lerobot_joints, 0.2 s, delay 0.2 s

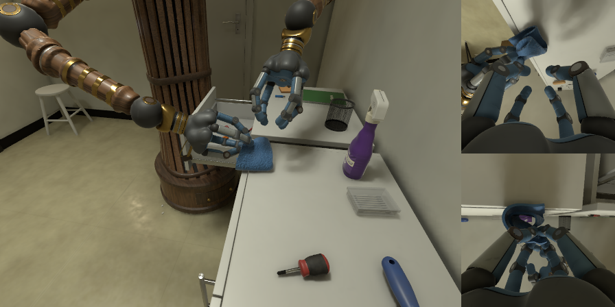R joints 63 69 -116 91 -26 20 39, 754 -166 858, 46 79 -39, -47 60 65, 6, tips 0 -11 180, 10 -1 180, -2 15 177, -18 2 181. L joints 24 84 -104 88 79 -37 -36, 800 -111 943, 31 -54 -79, 32 84 -44, 50, tips 0 35 179, 35 0 179, 0 -35 179, -35 0 179. Torso joints 352. Camera 1188 -504 1223, -67 45 -59, 56 83 -1
{"right_j1.pos": 62.6, "right_j2.pos": 69.0, "right_j3.pos": -115.7, "right_j4.pos": 91.0, "right_j5.pos": -26.3, "right_j6.pos": 19.7, "right_j7.pos": 39.0, "right_grip.pos": 3, "right_thumb_x.pos": 0.0, "right_thumb_y.pos": -10.9, "right_thumb_z.pos": 180.3, "right_index_x.pos": 10.3, "right_index_y.pos": -1.2, "right_index_z.pos": 179.8, "right_middle_x.pos": -1.7, "right_middle_y.pos": 15.1, "right_middle_z.pos": 177.4, "right_ring_x.pos": -17.8, "right_ring_y.pos": 2.3, "right_ring_z.pos": 180.6, "left_j1.pos": 24.3, "left_j2.pos": 84.2, "left_j3.pos": -104.2, "left_j4.pos": 88.0, "left_j5.pos": 78.9, "left_j6.pos": -37.5, "left_j7.pos": -35.5, "left_grip.pos": 26, "left_thumb_x.pos": 0.0, "left_thumb_y.pos": 35.3, "left_thumb_z.pos": 178.7, "left_index_x.pos": 34.9, "left_index_y.pos": 0.0, "left_index_z.pos": 179.0, "left_middle_x.pos": -0.1, "left_middle_y.pos": -34.8, "left_middle_z.pos": 178.8, "left_ring_x.pos": -34.7, "left_ring_y.pos": 0.2, "left_ring_z.pos": 178.6, "t1.pos": 351.7}

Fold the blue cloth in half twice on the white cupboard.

{"right_j1.pos": 62.1, "right_j2.pos": 71.9, "right_j3.pos": -117.0, "right_j4.pos": 93.5, "right_j5.pos": -25.9, "right_j6.pos": 16.7, "right_j7.pos": 41.0, "right_grip.pos": 0, "right_thumb_x.pos": 0.0, "right_thumb_y.pos": 7.8, "right_thumb_z.pos": 169.0, "right_index_x.pos": -12.5, "right_index_y.pos": 0.2, "right_index_z.pos": 164.6, "right_middle_x.pos": 0.2, "right_middle_y.pos": -5.1, "right_middle_z.pos": 166.0, "right_ring_x.pos": 8.6, "right_ring_y.pos": -0.3, "right_ring_z.pos": 165.3, "left_j1.pos": 24.6, "left_j2.pos": 84.5, "left_j3.pos": -103.7, "left_j4.pos": 87.7, "left_j5.pos": 80.1, "left_j6.pos": -37.9, "left_j7.pos": -36.8, "left_grip.pos": 26, "left_thumb_x.pos": 0.0, "left_thumb_y.pos": 35.5, "left_thumb_z.pos": 178.8, "left_index_x.pos": 34.4, "left_index_y.pos": 0.0, "left_index_z.pos": 178.4, "left_middle_x.pos": 0.0, "left_middle_y.pos": -35.3, "left_middle_z.pos": 178.4, "left_ring_x.pos": -35.6, "left_ring_y.pos": 0.2, "left_ring_z.pos": 179.0, "t1.pos": 351.7}
